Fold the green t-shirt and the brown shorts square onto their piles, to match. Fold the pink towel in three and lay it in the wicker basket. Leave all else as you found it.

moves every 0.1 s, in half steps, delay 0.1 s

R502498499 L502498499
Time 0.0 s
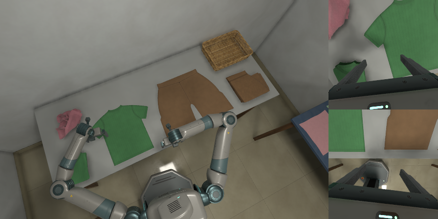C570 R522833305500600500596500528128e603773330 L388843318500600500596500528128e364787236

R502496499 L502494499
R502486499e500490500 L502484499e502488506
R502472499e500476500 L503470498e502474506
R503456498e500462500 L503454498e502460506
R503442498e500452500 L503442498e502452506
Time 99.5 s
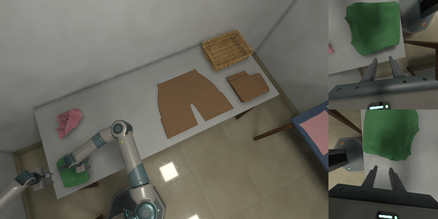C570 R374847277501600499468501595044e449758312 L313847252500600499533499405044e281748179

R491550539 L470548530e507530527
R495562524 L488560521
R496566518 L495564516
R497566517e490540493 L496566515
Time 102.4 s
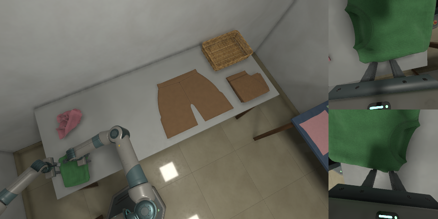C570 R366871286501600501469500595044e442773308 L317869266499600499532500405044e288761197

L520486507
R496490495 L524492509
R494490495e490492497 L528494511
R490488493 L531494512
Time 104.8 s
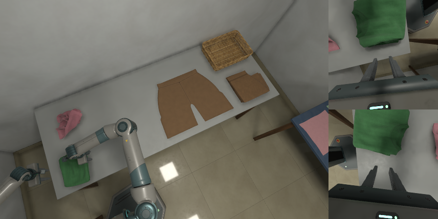C570 R377843286500600501468499595044e454755313 L309843256500600500532500405044e282746181

hold
L524504512500500500506
L542512526500500500512
L558520539
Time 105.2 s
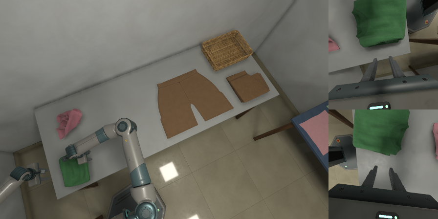C570 R377843287501600501468500595044e454754313 L310844256500600500532500405050e282746181

L562522544500500500506
L565522544
L561522539
L546530528
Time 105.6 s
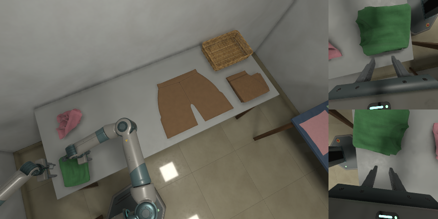C570 R377843287501600501468500595044e454755313 L321848264500600500532500405062e287749194

L526540515
L514550505500500500500e511526522
L506552501
L504552499
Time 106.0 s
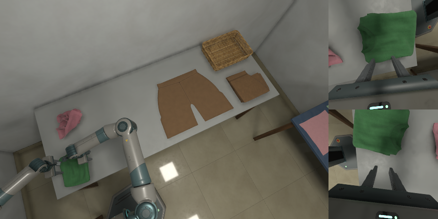C570 R377843287501600501468500595044e454755313 L326855267500600500532500405062e289754199

L506548501
L506538501
R502498499 L504530499
L502522499
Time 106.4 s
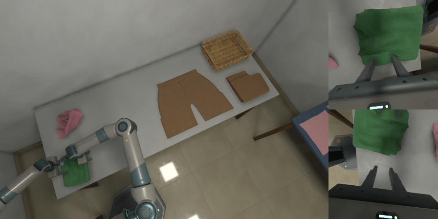C570 R377843287501600501468500595044e454755313 L326863268500600500532499405062e290758200

L502518499
L503518498
L503518498
L503516498
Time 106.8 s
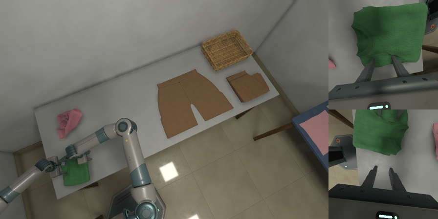C570 R377843287501600501468500595044e454755313 L326866268500600500532500405062e290760201

hold
hold
L503496498
L503478498
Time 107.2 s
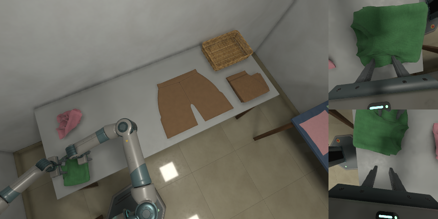C570 R377843287501600501468500595044e454755313 L326866268500600499532499405062e291760201

L503460498
Re499502498 L504446495e495466494
L508434484
L514430472
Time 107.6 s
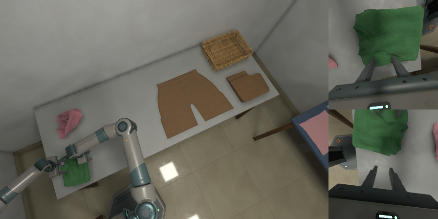C570 R377843287501600501468500595044e454755313 L326860268500600500532500405062e289755199

L520430463
L520430460
L520430460
L520434460
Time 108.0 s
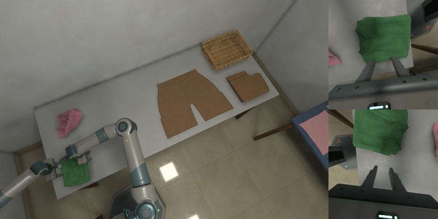C570 R377843287501600501468500595044e454755313 L329849263500600500532500405062e288749195

L515452474
L508474484
hold
hold
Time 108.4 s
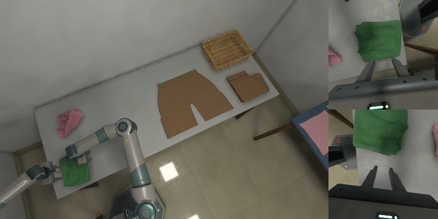C570 R377843287501600501468500595044e454755313 L331841258500600500532500405062e286744191

hold
hold
B500499500
B500495500
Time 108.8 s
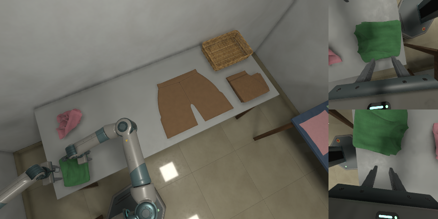C570 R377843287501600501468500595044e454755313 L331841258500600500532500405062e286744191

B501490499
L506498501 B502484499
B502478498
B502472498
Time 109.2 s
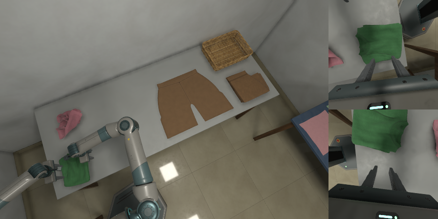C570 R382843291501600501469500595044e460755317 L336841262500600500531500405062e291744196

B503468497
B503463497
B503458496
B504453496
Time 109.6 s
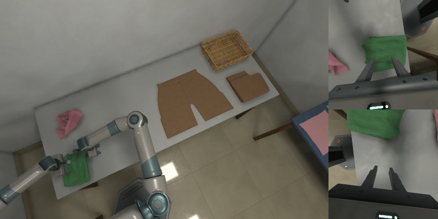C570 R395843300501600501469500595044e474755326 L350841272500600500531500405062e304744206

B504449495
B504445495
B505442494
B506438494
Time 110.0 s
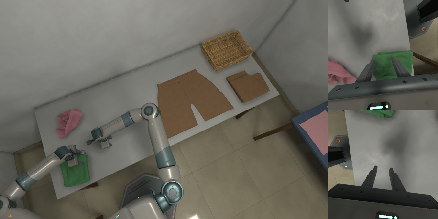C570 R416843315501600501471500596044e494755339 L370841287500600500529500404062e323744222

B505435494
B505432494
B506429494
B506427494
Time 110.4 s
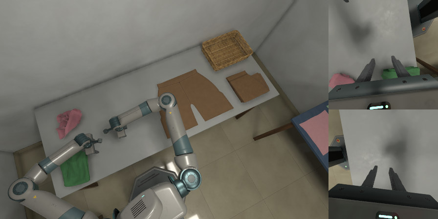C570 R438843330501600501472500596044e513755351 L391841303500600500528500404062e340744236

B506426493
B506425493
B506424493
B506423493
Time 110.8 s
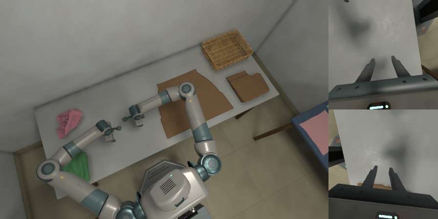C570 R470843351501600501475500597044e550755373 L423841325500600500526500403062e374744262

B506424493
B506424493
B506425493
B506426493
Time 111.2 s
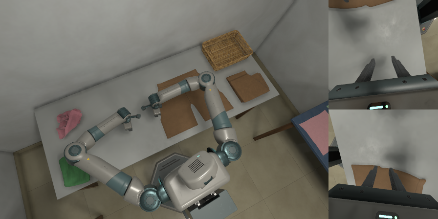C570 R497843368501600501476500597044e572755386 L449841343500600500524500403062e395744278

B506428494
B506430494
B506432494
B505435494
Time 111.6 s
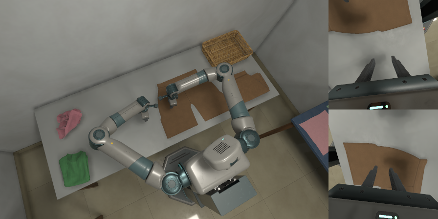C570 R528843387501600500478500598044e608755405 L480841363500600500522500402062e428744302

B505438494
B505442495
B505446495
B504450496
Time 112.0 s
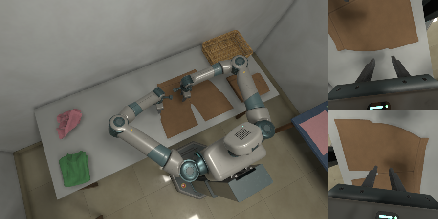C570 R549843399500600500480500598044e626755415 L501841376500600500520500402062e445744313

B503454496
B503458496
B503463496
B503469497
